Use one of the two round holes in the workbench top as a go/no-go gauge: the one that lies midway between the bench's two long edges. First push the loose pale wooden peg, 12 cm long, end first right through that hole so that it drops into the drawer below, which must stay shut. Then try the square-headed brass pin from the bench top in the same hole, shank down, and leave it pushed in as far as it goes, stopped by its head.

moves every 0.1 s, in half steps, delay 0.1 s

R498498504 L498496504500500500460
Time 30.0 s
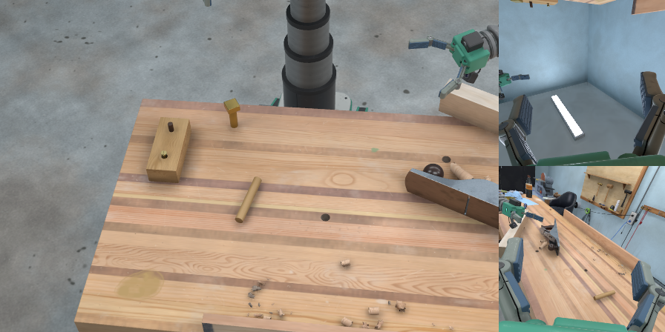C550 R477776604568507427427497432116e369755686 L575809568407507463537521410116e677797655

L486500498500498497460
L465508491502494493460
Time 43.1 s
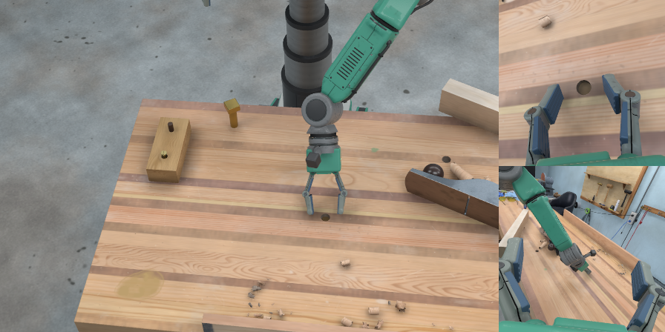C550 R477776604568507427427497432116e369755686 L520862519499572431401507508054e571765595

hold
hold
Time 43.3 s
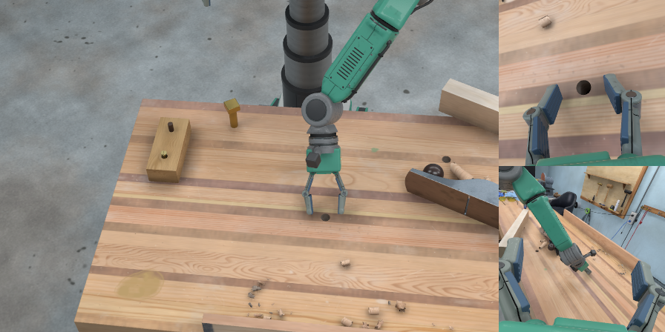C550 R477776604568507427427497432116e369755686 L520862519499572431401507508054e571765595

hold
hold
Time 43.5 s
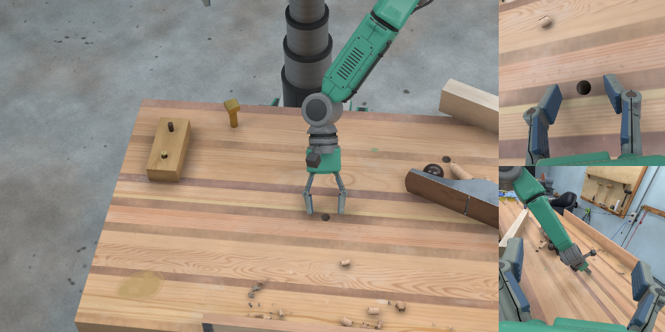C550 R477776604568507427427497432116e369755686 L520862519499572431401507508054e571765595

hold
L493486520503508500500
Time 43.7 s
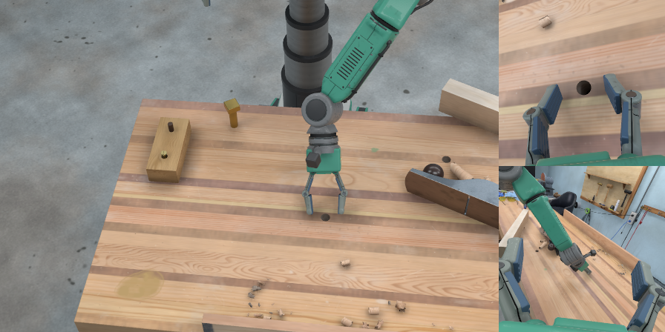C550 R477776604568507427427497432116e369755686 L520862519499572431401507508054e571765595

L480474540503516500500
L464458565503526500500
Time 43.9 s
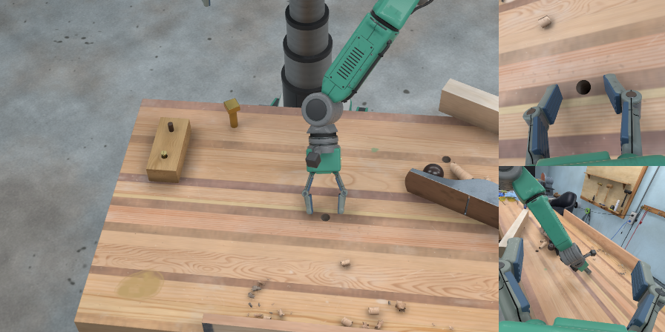C550 R477776604568507427427497432116e369755686 L519861521497573432401506512054e572762596

L452448582503534500500
L447442591503538500500
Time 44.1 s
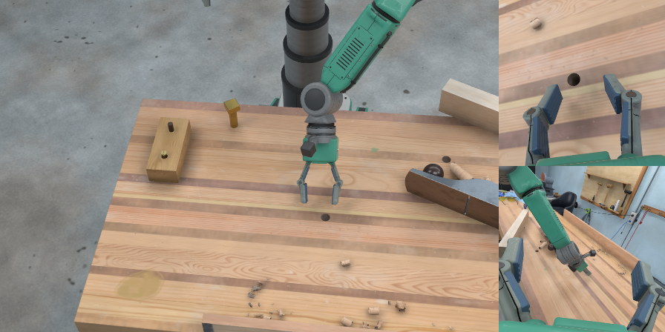C550 R477776604568507427427497432116e369755686 L516858526492573432402506518054e572759597

L447444591503540500500
L445448593504540502500
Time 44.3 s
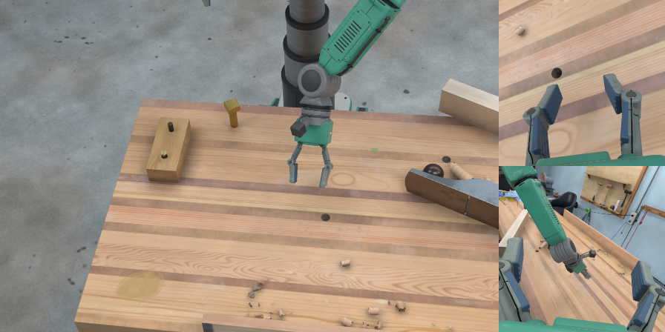C550 R477776604568507427427497432116e369755686 L509851538481574435406506535054e574750601

L446452594506540501500e508458524
L444460598506542501500
